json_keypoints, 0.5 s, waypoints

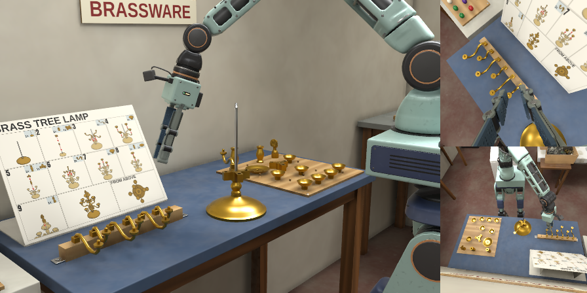R 531 342 185, 17 28 -94, 86 -51 0, 27. Base. Camera -272 1116 460, 61 -76 -23, -78 -63 -1
{"arm": {"points": [510.5, 307.8, 298.0, 510.4, 354.0, 184.7, 551.3, 329.9, 184.7]}, "base": [0.0, 0.0, 0.000]}

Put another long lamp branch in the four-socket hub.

{"arm": {"points": [500.5, 358.8, 244.8, 527.3, 397.8, 132.1, 547.6, 354.9, 132.0]}}
